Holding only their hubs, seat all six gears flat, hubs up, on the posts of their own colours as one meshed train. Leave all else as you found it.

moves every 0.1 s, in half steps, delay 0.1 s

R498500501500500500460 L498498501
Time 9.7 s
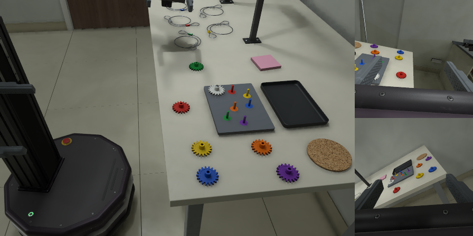C543 R436588345599507512508541409110e361511318 L496579455509507401402486490110e433517545

R510502508498498504460
R524508520493496511460
R543514535488492519460
R557520547485488526460
R564522555484486528463
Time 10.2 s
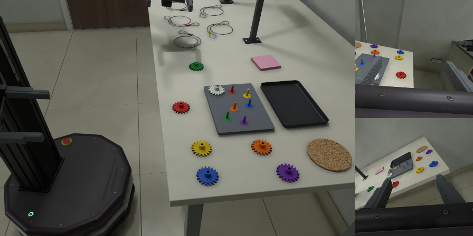C543 R444590351597518516508536407071e365509314 L496579455509507401402486490110e433517545

R564522559484486531500 L497500499
R564522559484484531500
R563524557483484529500
R565524556483486529500
R565522556484486531500
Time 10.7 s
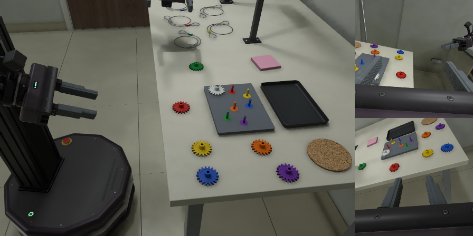C543 R462597367585547523513523404040e377508308 L496579455509507401402486490110e433517545

R565522556482486532500
R567524555482486532500
R565526556484486531500
R565526556483486529500
R565526556483486529500
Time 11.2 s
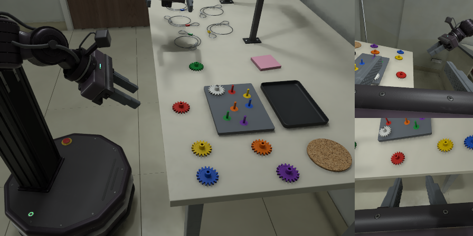C543 R481604382565573522520512403040e386521312 L496579455509507401402486490110e432517545

R565526556484486531500
R564528555484486531500
R562532556484486531500
R556538553483486529500e595556606
R549540545484488528500
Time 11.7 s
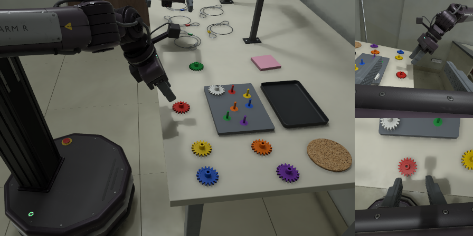C543 R500613398540590515530503405040e409542331 L496579455509507401402486490110e432517545

R534536536489490523500
R522528524492492514500
R509518511495494508500
hold
hold
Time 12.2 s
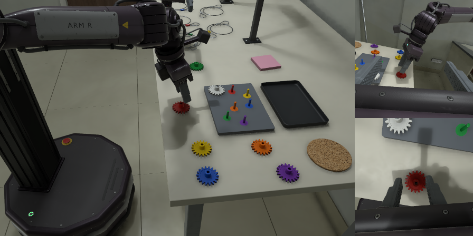C543 R507621405524597510538500407040e426547350 L496579455509507401402486490110e432517545

hold
hold
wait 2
R498498497
hold
hold
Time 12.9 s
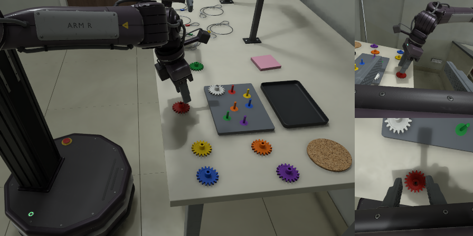C543 R507621405524597510537500407040e426547350 L496579455509507401402486490110e432517545

hold
Re514494496
Re532482483
Re544472476
Re548468475
Re560456468
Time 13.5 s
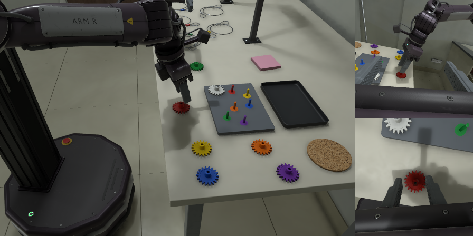C543 R507621405524597509537500407040e429544347 L496579455509507401402486490110e432517545

R498498501e580440458
Re560450475
Re547460488
Re546458491
Re545458493
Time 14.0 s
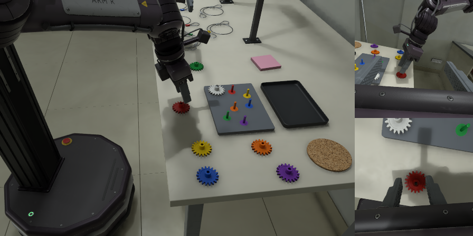C543 R507621405525596509537500407040e443533340 L496579455509507401402486490110e432517545

Re544458499
Re543456502
Re543454504
Re543454509
Re541454513
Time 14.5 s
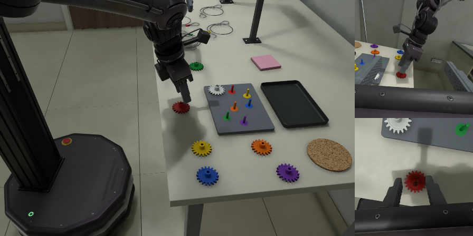C543 R507621405524596510537500407040e454521339 L496579455509507401402486490110e432517545

Re532462513
hold
hold
hold
hold
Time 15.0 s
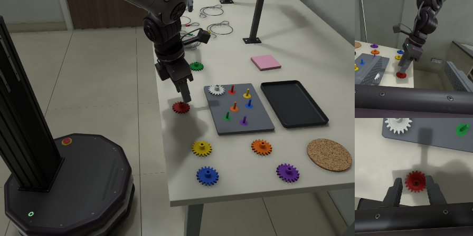C543 R507621405524597510537500407040e460514341 L496579455509507401402486490110e432517545

R498498497
L499496498
Re504502502 Le501506502
Re504506500 Le499510503
Re502510496 Le499512506
Re502512496 Le497512507
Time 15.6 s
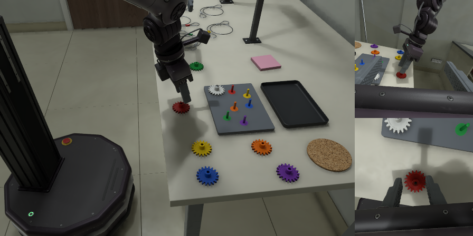C543 R507621405524597510538500407040e461514340 L496579455509507401402486490110e432518546

Re504516495 Le496514509
R497496499e503518493 Le496516509
Re503520493 Le495518510
Re503520493 Le495520510
Re503524493 Le493522511
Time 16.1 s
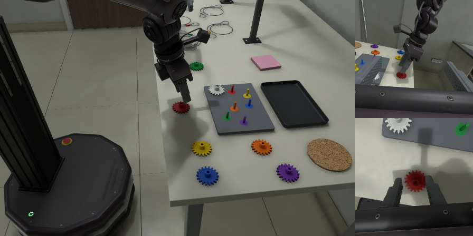C543 R507620405524596510537500407040e461518337 L496579455509507401402486490110e430521549

Re503524493 L497496499e493524511
Re504524495 Le492524510
Re504524495 Le495522508
Re505524497 Le495522508
Re505524497 Le495524508
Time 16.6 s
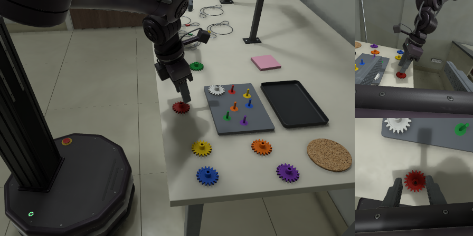C543 R507620405524596510537500407040e461524334 L496579455509507401402486490110e428527552

Re505526497 Le495524508
Re505526497 Le495524508
Re503526498 Le495526508
Re503526498 Le494526506
R499500498e504524500 Le496524505
